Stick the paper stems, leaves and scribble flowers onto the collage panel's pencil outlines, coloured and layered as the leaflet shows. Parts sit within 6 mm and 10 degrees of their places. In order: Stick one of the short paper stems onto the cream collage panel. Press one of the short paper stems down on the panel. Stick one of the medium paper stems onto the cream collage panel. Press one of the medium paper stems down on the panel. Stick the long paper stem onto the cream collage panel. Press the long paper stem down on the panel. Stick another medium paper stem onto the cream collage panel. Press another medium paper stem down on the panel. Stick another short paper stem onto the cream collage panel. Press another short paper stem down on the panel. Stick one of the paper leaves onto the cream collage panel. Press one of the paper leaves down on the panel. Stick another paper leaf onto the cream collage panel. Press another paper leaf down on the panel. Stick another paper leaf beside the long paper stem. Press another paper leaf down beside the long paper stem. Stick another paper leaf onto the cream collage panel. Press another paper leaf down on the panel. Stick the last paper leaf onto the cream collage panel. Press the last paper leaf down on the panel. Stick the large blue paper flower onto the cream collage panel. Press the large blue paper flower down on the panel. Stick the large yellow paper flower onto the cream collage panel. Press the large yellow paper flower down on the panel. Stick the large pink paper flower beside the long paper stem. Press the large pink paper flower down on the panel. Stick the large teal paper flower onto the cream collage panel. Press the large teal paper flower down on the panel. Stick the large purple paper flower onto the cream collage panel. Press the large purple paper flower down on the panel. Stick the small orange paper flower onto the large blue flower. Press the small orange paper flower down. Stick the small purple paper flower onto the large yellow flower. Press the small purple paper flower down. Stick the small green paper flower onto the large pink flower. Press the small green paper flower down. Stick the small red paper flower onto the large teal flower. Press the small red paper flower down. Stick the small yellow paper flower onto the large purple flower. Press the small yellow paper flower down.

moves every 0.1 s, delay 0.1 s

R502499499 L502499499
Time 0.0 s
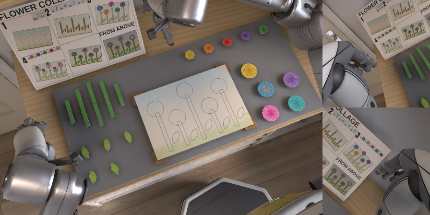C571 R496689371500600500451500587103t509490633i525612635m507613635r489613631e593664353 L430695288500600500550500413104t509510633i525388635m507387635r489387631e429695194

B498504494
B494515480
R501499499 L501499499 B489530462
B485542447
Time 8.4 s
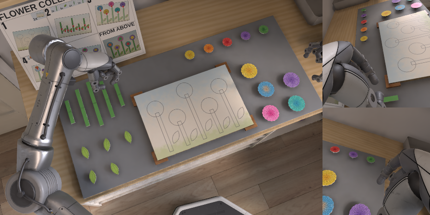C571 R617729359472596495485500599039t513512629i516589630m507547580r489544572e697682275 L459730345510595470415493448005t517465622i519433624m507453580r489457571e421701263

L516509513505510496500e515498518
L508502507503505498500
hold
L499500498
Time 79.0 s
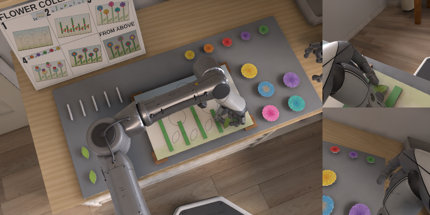C571 R617729359472596495485500599039t513512629i516589630m507547580r489544572e697683275 L554761321492596473404500527005t517465623i519435624m507453578r489457569e463713296

L500500499
hold
hold
hold
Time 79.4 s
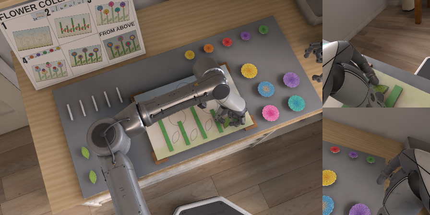C571 R617729359472596495485500599039t513512629i516589630m507547580r489544572e697683275 L554761322492596473404500527005t517465623i519435624m507453578r489457569e463714296

hold
L498500499
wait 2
Lt500498500i500502499
Lt500499500i500501500
Lt500501500i500499500
hold
Lt500502500i500499500
L499499498t500502500i500499500
Lt500502500i500497500
hold
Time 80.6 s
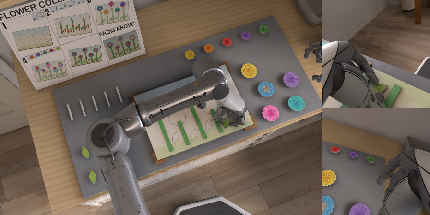C571 R617729359472596495485500599039t513512629i516589630m507547580r489544572e697683275 L554761321492596473404500527007t517466623i519433624m507453578r489457569e463714296

hold
L499495499
L499492499500500501500
L495493501501500506500m500500501r500500501
L491497503503500511500i499501500m500500502e507482504
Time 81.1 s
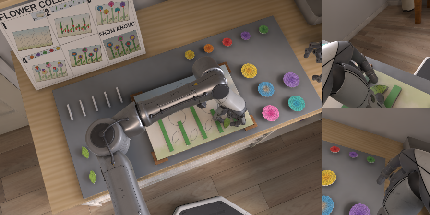C571 R617729359472596495485500599039t513512629i516589630m507547580r489544572e697683275 L554760322492596473404499527009t517467622i519430624m507453578r489457569e463713296

L492502502r500500502e505485503
L497504500501500504500e505497502
L499505499e503504501
L499504499
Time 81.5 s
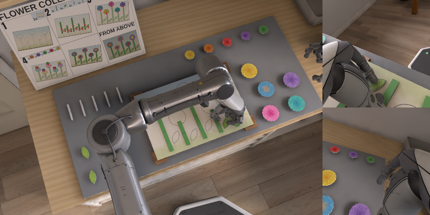C571 R617729359472596495485500599039t513512629i516589630m507547580r489544572e697683275 L551760323482595475404489527009t517467622i518431624m507453580r489457571e464708297

L499504499
hold
L498503499
Li499497502
L498502499
L498498499
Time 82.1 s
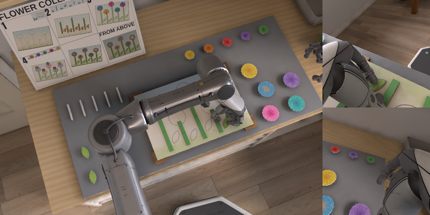C571 R617729359472596495485500599039t513512629i516589630m507547580r489544572e697683275 L551761323482595475404489527008t517467623i518433622m507453580r489457571e465708297

L496492498500499500500
L490484495500496499500i499497502
L481479490501493499500i500499500
L468483484501489499500i500501499
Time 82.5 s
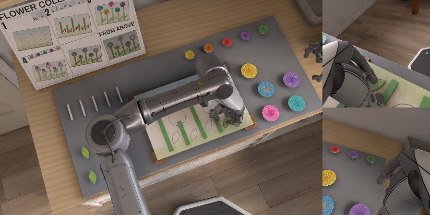C571 R617730359472596495485500599039t513512629i516589630m507547580r489544572e697683275 L550758322483595475404489524010t517467622i518430625m507453580r489457571e462707296

L457489480500487498500e449493472
L449495478499486498500
L446498476500487498500i500501500
L445500475500487498500
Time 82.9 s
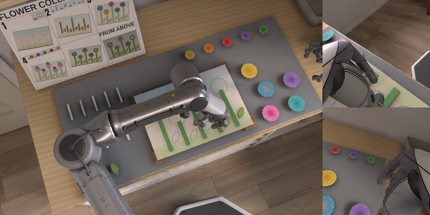C571 R617729359472596495485500599039t513512629i516589630m507547580r489544572e697683275 L534753315489596474401491508009t517467622i518431624m507453580r489457571e442703285

L445499475500486498500e451494448
L445499475499486498500
L445500475499487498500
L445500475499487499500
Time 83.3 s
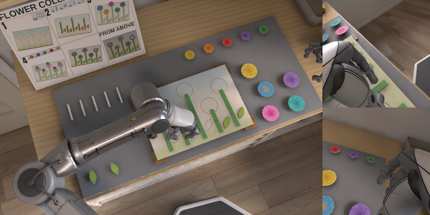C571 R617729359472596495485500599039t513512629i516589630m507547580r489544572e697683275 L512753306497596473401494488009t517467622i518431624m507453580r489457571e421702263

L445500475500486499500
L445500475500486499500e476486436
L445500475500487498500e482482436
L445500475500487498500e488480437
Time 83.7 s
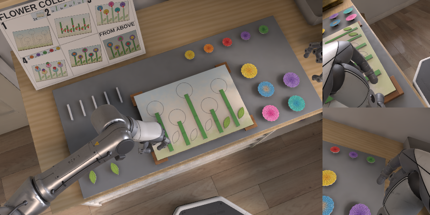C571 R617729359472596495485500599039t513512629i516589630m507547580r489544572e697683275 L490753296505596474405496469009t517467622i518431624m507453580r489457571e408697236

L447501475499487499500e494479442
L452501478499486499500e498481448
L460503482500487499500
L472506487500489499500
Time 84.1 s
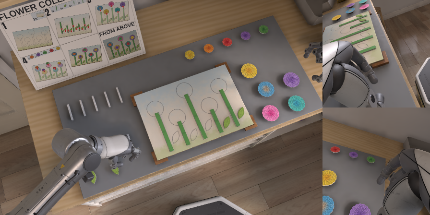C571 R617729359472596495485500599039t513512629i516589630m507547580r489544572e697683275 L469754287513596475413499451009t517467622i518431624m507453580r489457571e404689211

L484507492500492499500
L493505496
hold
hold
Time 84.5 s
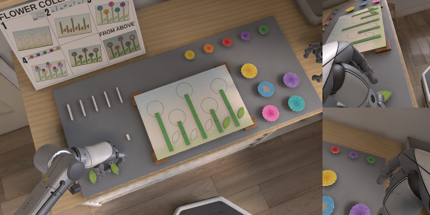C571 R617729359472596495485500599039t513512629i516589630m507547580r489544572e697683275 L461756283517596478419501441009t517467622i518431624m507453580r489457571e405685202

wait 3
L501500499
hold
hold
L501499500
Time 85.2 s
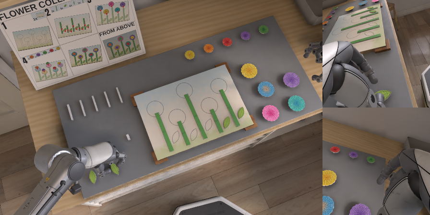C571 R617729359472596495485500599039t513512629i516589630m507547580r489544572e697683275 L461756283517596477419500441009t517467622i518431624m507453580r489457571e405685202

hold
L500500499t500501500i500499500
L500504499
L501509499
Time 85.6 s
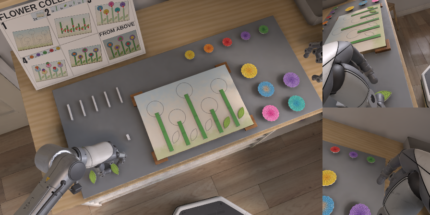C571 R617729359472596495485500599039t513512629i516589630m507547580r489544572e697683275 L461756283517596477419500441010t517468623i518431624m507453580r489457571e405685202

L501512499
L501512499
L500509499500499500500
L500505499
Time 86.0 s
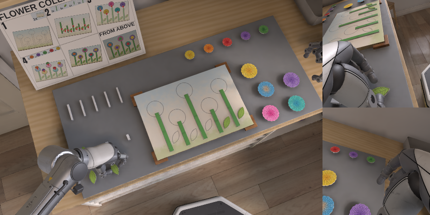C571 R617729359472596495485500599039t513512629i516589630m507547580r489544572e697683275 L462761283517596477419500441010t517468623i518430624m507453580r489457571e405687204

L500502499
hold
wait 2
Lt501496500i501504500
Lt501495500i501505500
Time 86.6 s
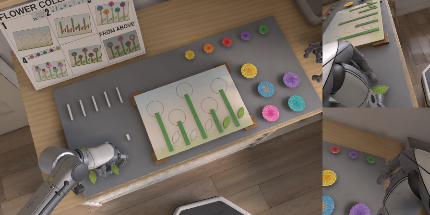C571 R617729359472596495485500599039t513512629i516589630m507547580r489544572e697683275 L462762283517596477420500440010t517468623i518430624m507453580r489457571e404688204

Lt501494500i500505500
Lt500499500i500505500
Lt500500499i500505500
Lt500497499i500502499
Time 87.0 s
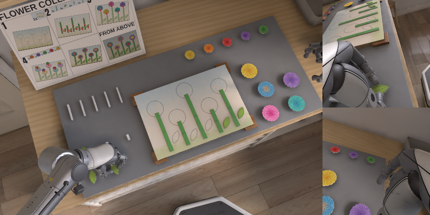C571 R617729359472596495485500599039t513512629i516589630m507547580r489544572e697683275 L461762283517596477420500440005t517465623i518435624m507453580r489457571e404688204

Lt501495498m499500499r500500498
Lt501495499m499500498r500500497
L500498499m500500497
L501494500r500499498
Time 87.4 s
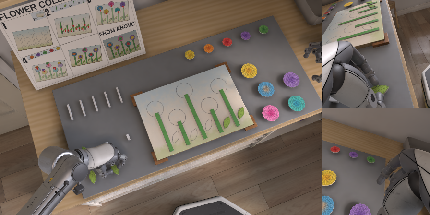C571 R617729359472596495485500599039t513512629i516589630m507547580r489544572e697683275 L461762283517596477420500440006t517466623i518435624m507453579r489457570e404688204

L501493500
hold
hold
hold
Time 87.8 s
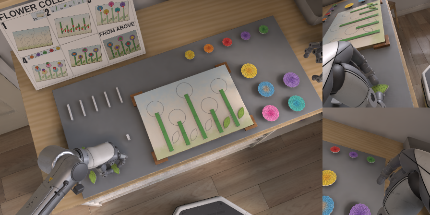C571 R617729359472596495485500599039t513512629i516589630m507547580r489544572e697683275 L462761284517596477420500440005t517465623i518434624m507453577r489456568e405687203

hold
L502492500500503500500
L506485502500507500500t500497499m500500499
L518483508500511500500
L531486514499514500500m499500500
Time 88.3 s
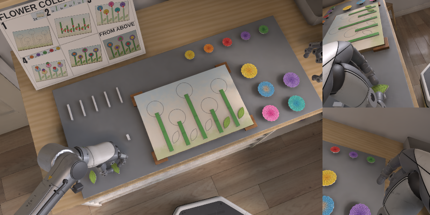C571 R617729359472596495485500599039t513512629i516589630m507547580r489544572e697683275 L462758284516596477417500444005t517465623i518434624m507453577r489456568e405687205

L543491520499515500500r500500501e500518551
L551495524500515500500t500498500m500500501
L554497525500515500500
L554498524500515500500m500500501
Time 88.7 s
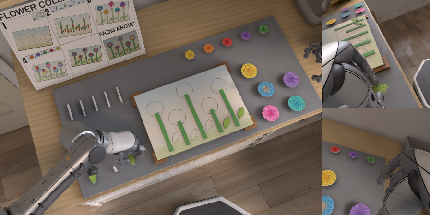C571 R617729359472596495485500599039t513512629i516589630m507547580r489544572e697683275 L478754292511596473408500462005t517465623i518434624m507453576r489456568e405694224

L554499524501515500500t500498499
L554499524501515499500e527516565
L554499524501514499500e532512564
L554499524501514500500e537510562
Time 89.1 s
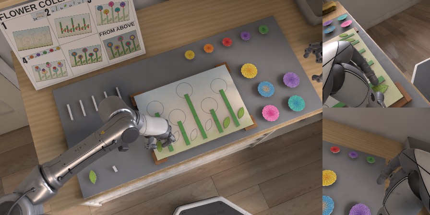C571 R617729359472596495485500599039t513512629i516589630m507547580r489544572e697683275 L500754302504596471401499483005t517465623i518435624m507453577r489456569e413702251

L553500524501515500500m500500501e544512559
L553499524501515499500e546509554
L550501522501515499500
L546504520501515500500
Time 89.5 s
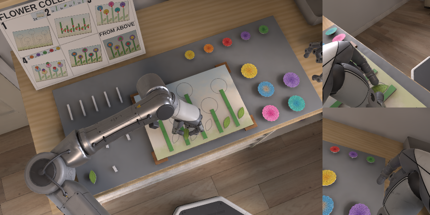C571 R617729359472596495485500599039t513512629i516589630m507547580r489544572e697683275 L522754312498596471400499504005t517465623i518435624m507453578r489456569e431706275

L536510516501514500500
L526514511501514499500
L514514505501511499500
L505511501501508500500
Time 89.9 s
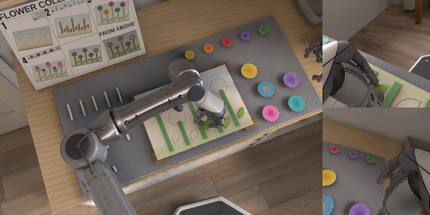C571 R617730359472596495485500599039t513512629i516589630m507547580r489544572e697683275 L538758319492596472403500525005t517465623i518435624m507453578r489456569e449710289

L500508499
L500505499
hold
hold
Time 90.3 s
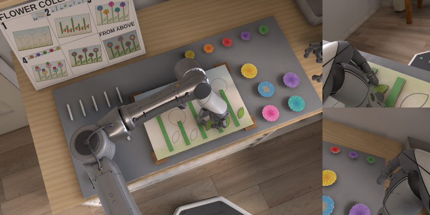C571 R617729359472596495485500599039t513512629i516589630m507547580r489544572e697683275 L539761320490596473405499532005t517465623i518435624m507453578r489456569e453713291

hold
Lt500499500i500501500
Lt500499500i500499500
Lt500501500
hold
Lt500502500i500499500
Lt500502500i500498500
Lt499503500i499497500
Lt499503500
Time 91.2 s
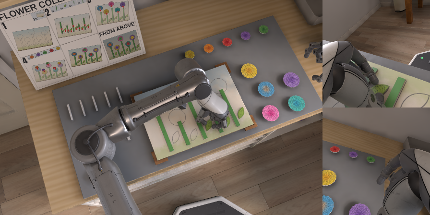C571 R617729359472596495485500599039t513512629i516589630m507547580r489544572e697683275 L539762320490596473405499532007t517467623i519433624m507453578r489456569e453713291

L499497499t499503500
L499493499
L496492500501500503500t500499500r500500501
L492495502503500508500m500500501e503484503
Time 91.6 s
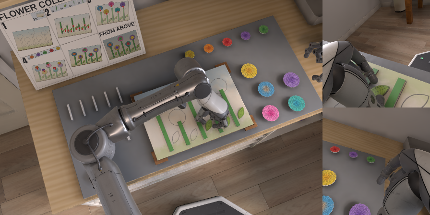C571 R617729359472596495485500599039t513512629i516589630m507547580r489544572e697683275 L539760320490596473405499532011t516470623i518431624m507453578r489456569e453712291

L491500502503500510500t500498500m500500502r500501502
L494503500
L498505499t500499500
L499505499r500500501
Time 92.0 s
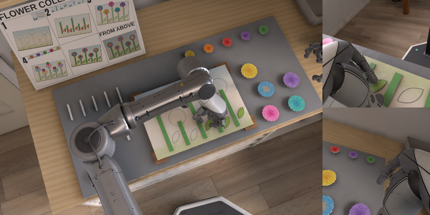C571 R617729359472596495485500599039t513512629i516589630m507547580r489544572e697683275 L536760321481595476406489531010t517468623i518431624m507453580r489457571e454708292

L499504499
hold
hold
L498498499
L496492499
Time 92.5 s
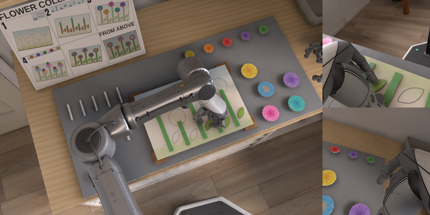C571 R617729359472596495485500599039t513512629i516589630m507547580r489544572e697683275 L537761321481595476406489532009t517468623i518432622m507453580r489457571e454708292

L488485497500497500500i500499502
L479480494500493499500i500500501
L466482490501490499500i500501500
L455488488500488499500i500501499e459492471
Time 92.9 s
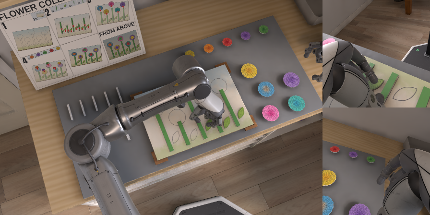C571 R617730359472596495485500599039t513512629i516589630m507547580r489544572e697683275 L532756320482595475404489527010t517468623i518430625m507453580r489457571e449706289

L449495487500488498500e456495465
L447498487500488498500e458496462
L447499486500488498500
L447499485499488499500
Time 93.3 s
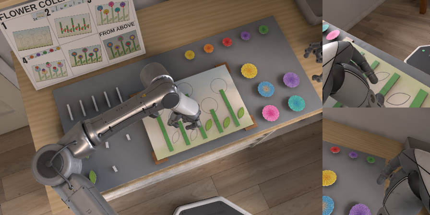C571 R617729359472596495485500599039t513512629i516589630m507547580r489544572e697683275 L513753315489596474401492511009t517468623i518431624m507453580r489457571e431703275

L447500485499488499500
L447500486500488499500
L447500486500489499500e475492455
L447499486500489499500
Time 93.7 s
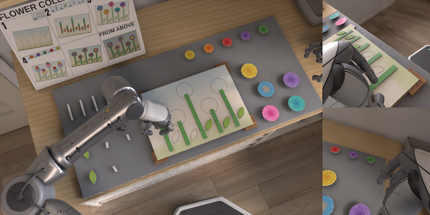C571 R617729359472596495485500599039t513512629i516589630m507547580r489544572e697683275 L492753310496596473400494493009t517468623i518431624m507453580r489457571e416702256

L448499487500488499500
L448500487500488498500
L447500486499488498500
L447500486499488499500e491490463
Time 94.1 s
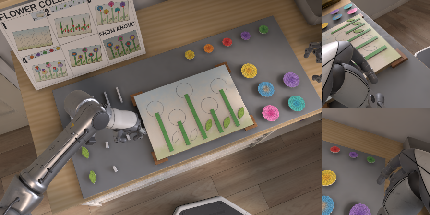C571 R617729359472596495485500599039t513512629i516589630m507547580r489544572e697683275 L471753305503596473403496477009t517468623i518431624m507453580r489457571e408698237

L447500486500488499500e493489464
L449500486500488499500e495491468
L452502487500488499500e497492473
L459503489500489499500
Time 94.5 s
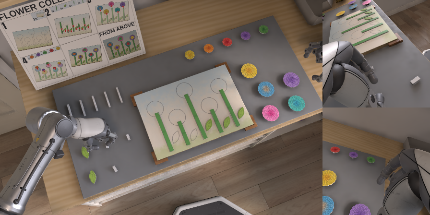C571 R617729359472596495485500599039t513512629i516589630m507547580r489544572e697683275 L449753300510596474408499460009t517468623i518431624m507453580r489457571e405694221

L471505492500491500500
L483507494500493500500
L493505497
hold
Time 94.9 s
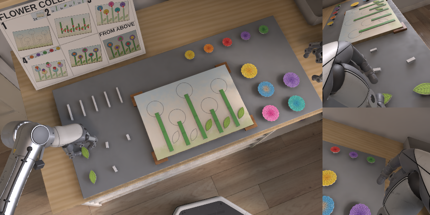C571 R617729359472596495485500599039t513512629i516589630m507547580r489544572e697683275 L437756297515596476414500448009t517468623i518431624m507453580r489457571e404692214

hold
hold
L501504499t500501500i500499500
L502509499
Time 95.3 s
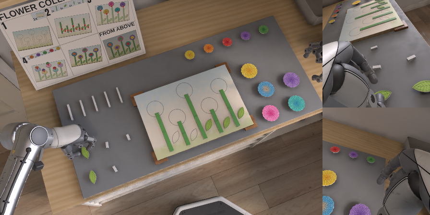C571 R617729359472596495485500599039t513512629i516589630m507547580r489544572e697683275 L436756297515596476415500447009t517468623i518431624m507453580r489457571e404692213

L502513500
L501512500500499500500
L500509499
L500505499
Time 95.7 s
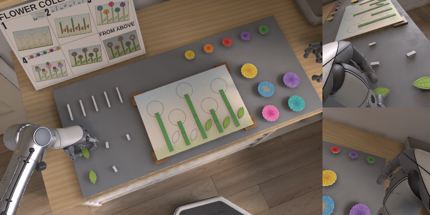C571 R617729359472596495485500599039t513512629i516589630m507547580r489544572e697683275 L437761297515596475415500447010t517468623i518430624m507453580r489457571e404694214

L500502499
hold
hold
hold
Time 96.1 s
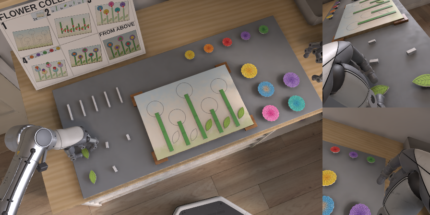C571 R617729359472596495485500599039t513512629i516589630m507547580r489544572e697683275 L437763297515596476415500447010t517468623i518430624m507453580r489457571e404695214

Lt501496500i500504500
Lt501494500i500505500
Li500505500
Lt500499500i501506500
Lt500500499i501506500
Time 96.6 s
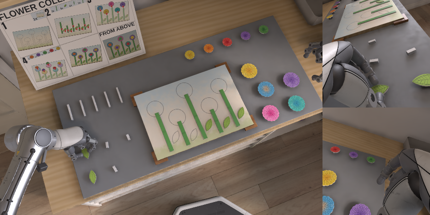C571 R617729359472596495485500599039t513512629i516589630m507547580r489544572e697683275 L436762297515596476415500447005t517465623i518435624m507453580r489457571e404694214

Lt500497499i500501499
Lt501495498i500501498m500500499r500500498
Lt501494499m500500498r500500497
L501498499t501495499m500500497
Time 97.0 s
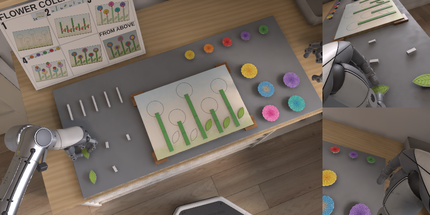C571 R617729359472596495485500599039t513512629i516589630m507547580r489544572e697683275 L436762297515596476415500447005t517466623i519436624m507453579r489457570e404694214

L501494499
L501493499i500503499m500500498r500499499
hold
hold
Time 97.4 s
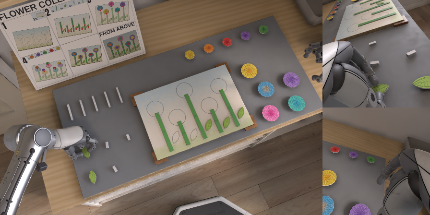C571 R617729359472596495485500599039t513512629i516589630m507547580r489544572e697683275 L437761297515596476415500447005t517465623i518434624m507453576r489456568e404694214

hold
L502492500500503500500
L507485501500506500500
L520483503500509500500t500497499i500503499
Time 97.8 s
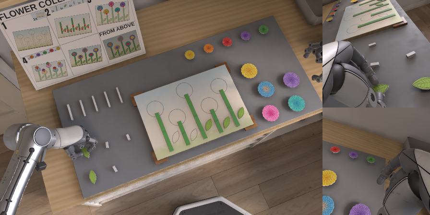C571 R617729359472596495485500599039t513512629i516589630m507547580r489544572e697683275 L437759297514596475414500449005t517465623i518435624m507453576r489456568e404694214

L534486505500511500500m500500501
L546490507500512500500
L551494508500513500500r500501501e504506531
L553498508500513499500e506507536
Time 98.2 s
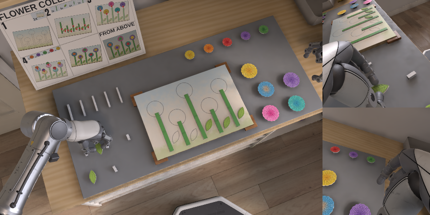C571 R617729359472596495485500599039t513512629i516589630m507547580r489544572e697683275 L451754299510596473407499463005t517465623i518434624m507453577r489456568e404695221

L553499508500513499500
L553499508500512499500t500498499m500500501
L553498508500512500500i500502499
L554499508500513500500
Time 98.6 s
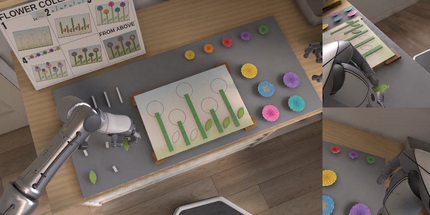C571 R617729359472596495485500599039t513512629i516589630m507547580r489544572e697684275 L473754303505596472402500480005t517465623i518434624m507453577r489457569e407698235

L553500508501513499500
L553499508501512499500e521509545
L553499507501512499500e524507545
L553499507500512499500e528507546
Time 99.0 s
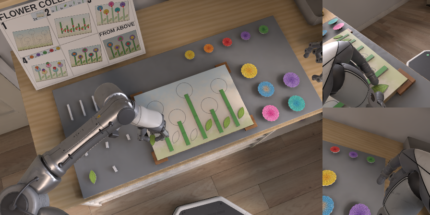C571 R617729359472596495485500599039t513512629i516589630m507547580r489544572e697683275 L494754306500596471400499498005t517465622i518434624m507454577r489457569e414703253

L553500508500512499500e532507546
L551501508501512500500
L549504507501513500500
L540509505501513499500
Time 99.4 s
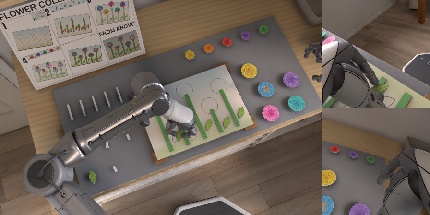C571 R617730359472596495485500599039t513512629i516589630m507547580r489544572e697683275 L516754310495596472401499516005t517465622i518434624m507454577r489457569e427705271

L529513503500512499500
L515514501500509499500
L506512500501506500500
L500508499501503500500
